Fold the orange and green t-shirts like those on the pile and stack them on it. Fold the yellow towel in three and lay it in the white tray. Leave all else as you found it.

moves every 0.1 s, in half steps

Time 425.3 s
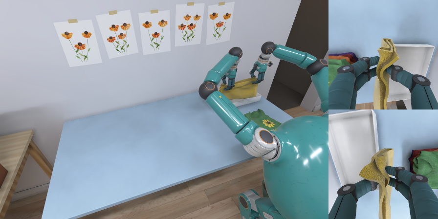C537 R645648514496599514529514405000t500493641i512510644m488510645e715615487 L593647498496599513470486595005t500510642i512487645m488488645e550615437

hold
B499498500
B499497500
B500496500
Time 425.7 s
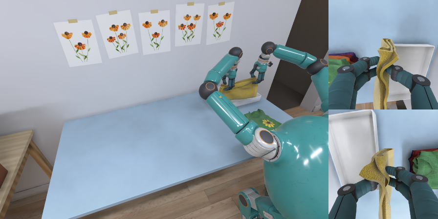C537 R646648514496599514529514405000t500493641i512510644m488510645e716615487 L593647498496599513470486595005t500510642i512487645m488488645e551615437

B500495500
B500495500
B500494500
B499493500
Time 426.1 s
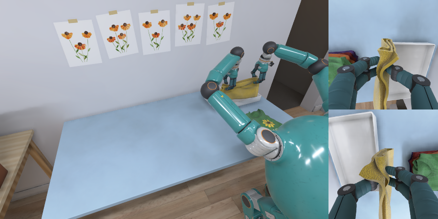C537 R648648515496599514529514405000t500493641i512510644m488510645e718615488 L596647498496599513470486595005t500510642i512487645m488488645e553615438

B499492500
B500492500
B500492500
B499491500
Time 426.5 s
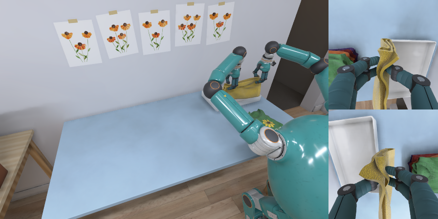C537 R651648515496599514529514405000t500493641i512510644m488510645e722615489 L599647499496599513470486595005t500510642i512487645m488488645e556615438

B499490500
B499490500
B499490500
B500489500
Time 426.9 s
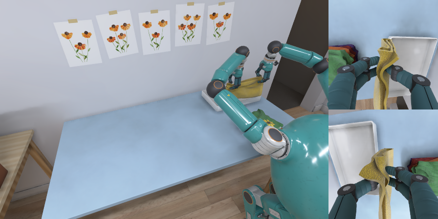C537 R656648516496599514529514405000t500493641i512510644m488510645e726615490 L603647500496599513470486595005t500510642i512487645m488488645e561615439

B500489500
B499490500
B499490500
B499489500
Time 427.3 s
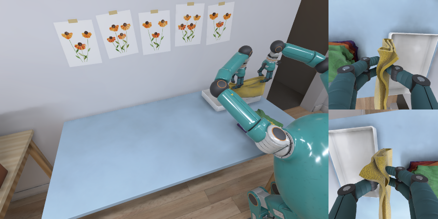C537 R660648517496599514529514405000t500493641i512510644m488510645e731615491 L608647501496599513470486595005t500510642i512487645m488488645e565615440

B499490500
B500490499
B500490499
B499491500
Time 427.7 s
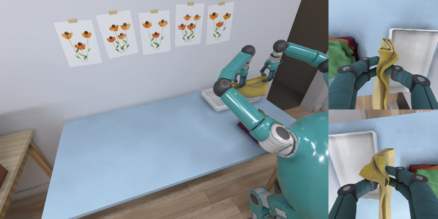C537 R665648519496599514529514405000t500493641i512510644m488510645e735615492 L612647503496599513470486595005t500510642i512487645m488488645e570615442

B499492500
B499492500
B500492500
B500493500
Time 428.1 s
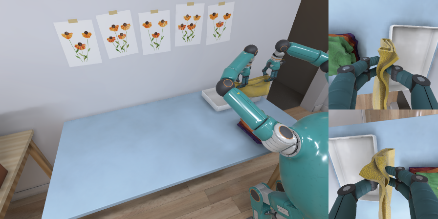C537 R668648519496599514529514405000t500493641i512510644m488510645e739615493 L616647503496599513470486595005t500510642i512487645m488488645e573615442

B500494500
B499495500
B499496500
B500497500
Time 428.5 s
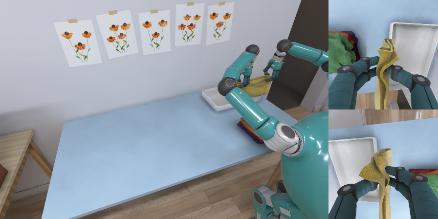C537 R671648520496599514529514405000t500493641i512510644m488510645e741615493 L618647504496599513470486595005t500510642i512487645m488488645e575615443

B500498500
hold
hold
hold
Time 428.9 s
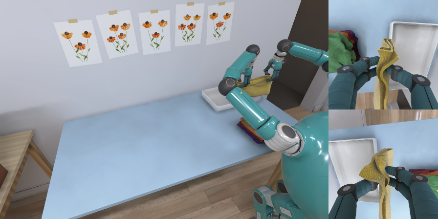C537 R671648520496599514529514405000t500493641i512510644m488510645e741615493 L619647504496599513470486595005t500510642i512487645m488488645e576615443

hold
hold
hold
hold
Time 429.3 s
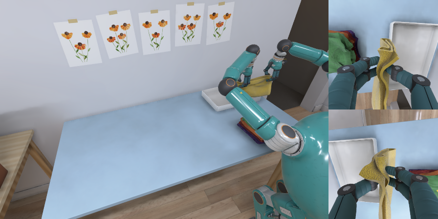C537 R671648520496599514529514405000t500493641i512510644m488510645e741615493 L619647504496599513470486595005t500510642i512487645m488488645e576615443

hold
hold
hold
hold
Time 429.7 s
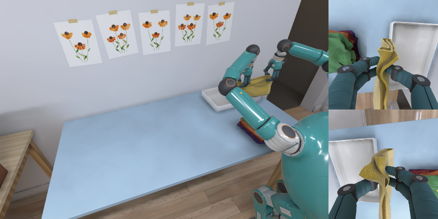C537 R671648520496599514529514405000t500493641i512510644m488510645e741615493 L619647504496599513470486595005t500510642i512487645m488488645e576615443

hold
hold
hold
hold
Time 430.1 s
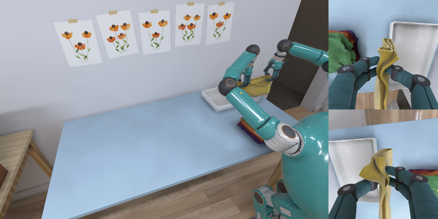C537 R671648520496599514529514405000t500493641i512510644m488510645e741615493 L619647504496599513470486595005t500510642i512487645m488488645e576615443

hold
hold
hold
hold
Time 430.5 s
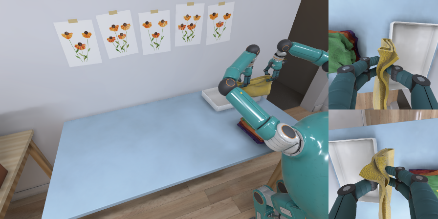C537 R671648520496599514529514405000t500493641i512510644m488510645e741615493 L619647504496599513470486595005t500510642i512487645m488488645e576615443

hold
hold
hold
hold
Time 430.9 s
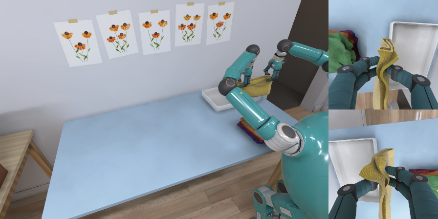C537 R671648520496599514529514405000t500493641i512510644m488510645e741615493 L619647504496599513470486595005t500510642i512487645m488488645e576615443

hold
R496500509 L496500509502500500500
R490500521502500502500 L490500521502500502500
R485502532506500501500 L482502531505500503500
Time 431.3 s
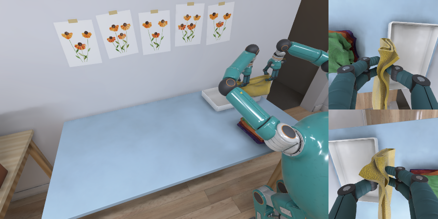C537 R670648522496599514529515406000t500493641i512510644m488510645e740615493 L618647506496599514470485594005t500510642i512487645m488488645e576615444

R480502539507500503500 L480502539507500503500
R477502542507500503500 L479504542509500502500
R479502544509500502500 L479504542509500502500
R479504542509500502500i500479490 L479504542509500502500
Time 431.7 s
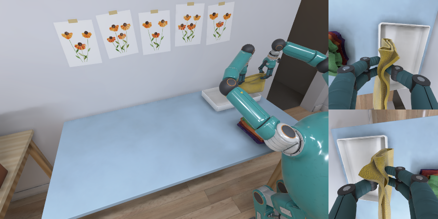C537 R665649531495598519529520407000t500493641i512510644m488510645e734616494 L613648515494598519470480593005t500510642i512487645m488488645e578616445

R481504541507500505500 L481504541509500502500t500475485
R479504544509500504500 L481506541507500503500
R481506543509500502500t500523486 L481506543509500502500
R481508543509500502500m500479489e475502499 L481508543509500504500
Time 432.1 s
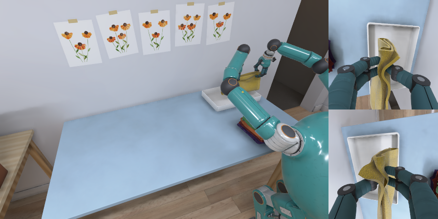C537 R661650541492597525529526408000t500493641i512510645m488510645e729618495 L609649525492597525470474592005t500510642i512488645m488488645e581618448

R484508545509500504500e479498499 L481508543509502504500
R484506545511500504500e481502498 L485508544511502504500
R485508542511500504500 L485508544511500504500
R485510542511500504500 L485510542511500504500
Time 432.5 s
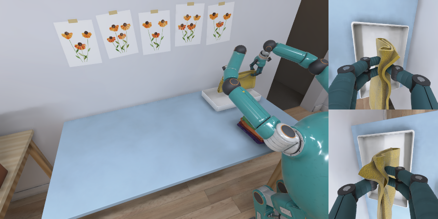C537 R657652551490594532528533410000t500493641i512510645m488510644e724619495 L605651534490594531472467590005t500511642i512488645m488488645e584619451

R485512544511500504500 L487514542511500504500
R487516542511500504500 L485516542511500504500
R487518542511500504500 L485516544511500504500
R487518542511500504500 L487518542513500503500
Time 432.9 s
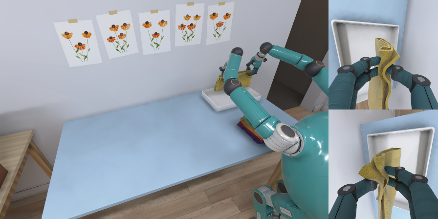C537 R654655560488591539527541413000t500493641i512510645m488510644e719622495 L602654544488591538472460587005t500511643i512488645m488489645e587622454

R487520542511500504500 L488520540513500503500
R486524538513500505500 L486524538513500505500
R488528536513500505500 L488528536513500505500
R491534531511500504500 L491534533511500504500
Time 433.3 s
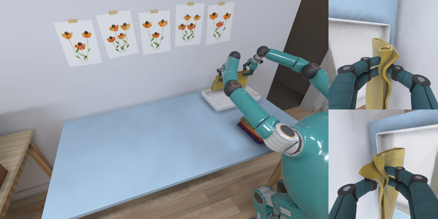C537 R652659568485588546526548416000t500493641i512510645m488510644e717626496 L599659552485588546474452584005t500511643i512489644m488489644e588626456

R490538529 L490538529
R492540527504500501500m500479490 L491540525504500501500
R493542522504500501500 L492542520504500501500
R495544513504500501500 L495546513504502501500
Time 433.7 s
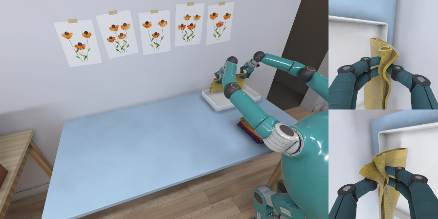C537 R649669575484585550526553419000t500493642i512510645m488510644e714632497 L597669558484585550474448581005t500511643i512489644m488489644e589631458

R497546507 L499546506t500473484
R502544498496500499500e505514505 L502544498496500499500
R506544488491500498500 L504542489491500498500
R506542482489500498500 L506542480489500496500
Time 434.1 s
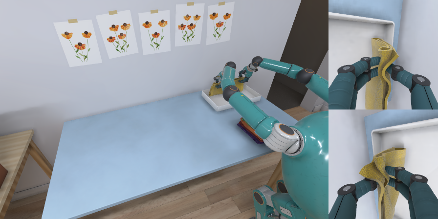C537 R649678575485586549526551418000t500492642i512510645m488510644e715635498 L597677559485586549474449582005t500511643i512489644m488489644e588635458

R509544477487500497500 L507544476489500496500
R508538473487500495500 L509540475487500497500
R508538472487500495500 L508536473487500495500
R510536471487500495500i500479489 L510536471487500495500m500521490
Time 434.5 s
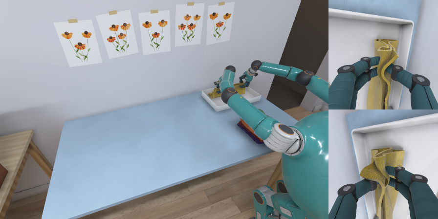C537 R651688569488591540528541413000t500493641i512510645m488510645e717639499 L599687553487591540473458587005t500511643i512488645m488489645e586639458

R510534471485500495500 L509536469485500495500
R510536471485500495500 L510536471485502495500
R508536473485500495500m500478489 L508536473483502496500m500522489
R508536473483500496500 L508538473482500494500i500523489
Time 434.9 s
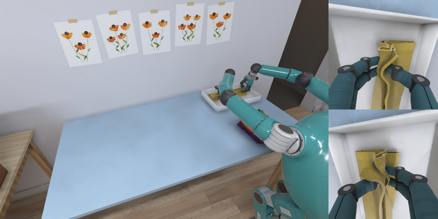C537 R654696562491595529529530409000t500493641i512510645m488510645e718642499 L601696546491595529472470591005t500510643i512488645m488488645e585642458

R508538473483500496500 L508536473482500494500
R507530478487500495500 L507530478487500497500
R505520487491500496500 L505520485491500498500
R503512493 L503510493
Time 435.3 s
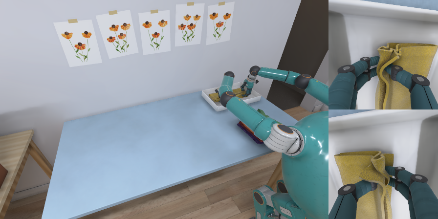C537 R655703557494598519529520407000t500493641i512510645m488510645e717645499 L603702541494598519471480593005t500510642i512487646m488488645e586645458

R502506498t500523486 L502504500498500498500
hold
hold
L498500500
hold
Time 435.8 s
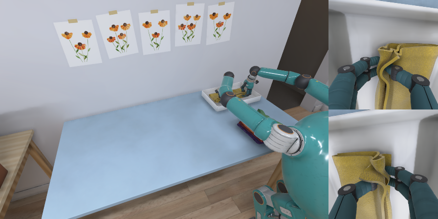C537 R655703557494598519529520406000t500493641i512510645m488510645e717646499 L603703541495598518470481594005t500510642i512487646m488488645e586645458

R502504498498500500500 L499498496
R503504495m500479489e505496503 L500496492
R505504493498500498500t500514493i500488494m500487494e506490501 L502496489498500500500t500484491i500515493m500514493
R505502493498500498500t500495501i500504500m500504500e504496501 L502498491t500503500i500499499m500498499
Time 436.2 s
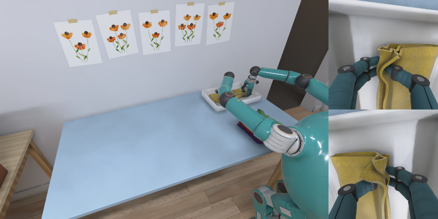C537 R656703556494598517530518406000t500493641i512510645m488510645e718645499 L604702539494598518470481594005t500510642i512487646m488488645e585645458

R503498493498500498500t500481504i500516502m500515502 L503496493498500498500t500516503i500487501m500487501
R503500493t500478504i500517501m500517501 L503500493t500519503i500485501m500485501
R501496494498500500500t500479503i500514501m500514501 L503498493498500498500t500518502i500486501m500487501
R503496493496500499500t500486501i500506500m500506500 L503496493496500499500t500507500i500494500m500494500
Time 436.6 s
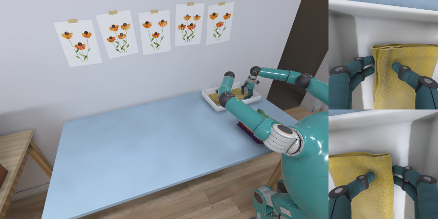C537 R656703554495599516530516406036t500473645i512526646m488526647e719644500 L604702538495599516470483594037t500528645i512474647m488474646e584645457

R503496493496500499500t500491501i500501500m500501500 L503496493496500499500t500501500i500499500m500499500
R502496491496500499500t500499500 L504496491496500499500t500498500
R504496491496500499500t500505500 L502496489496500499500
R504494491496500499500t500506500 L502496491496500499500i500501500
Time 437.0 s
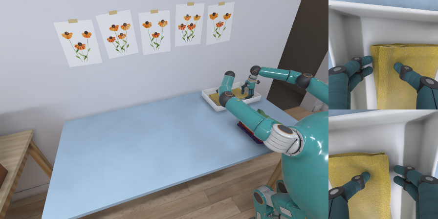C537 R657702552496599512530513405043t500467646i512528646m488527647e719644500 L605701536496599513470486594039t500529645i512472647m488473646e584644457

R504494489496500499500 L504496491496500499500
R502494489496500499500 L506494488496500499500
R504492489495500497500t500501500 L504490489496500499500
R503488487 L504488489496500499500
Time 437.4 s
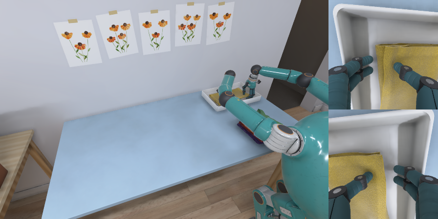C537 R658701550497600509530509405039t500471646i512527646m488527647e719643500 L605699533497599510470490595038t500528645i512473647m488473646e583643457

R503484487498500498500 L503486487
R504480489498500500500 L504480489
R504474489 L504472489
R504466489 L504466489
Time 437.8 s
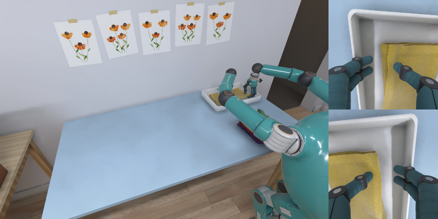C537 R658696547497600508530508405039t500471646i512527646m488527647e721641500 L606695531497600509470491595038t500528645i512473647m488473646e582641456

R506454488 L505454487
R506442482t500496500i500504500m500504500 L506442482t500505500i500495500m500495500
R509428475t500489500i500511500m500511500 L507428476t500511500i500489500m500489500
R509418469i500510500e517450492 L509418469e493452485
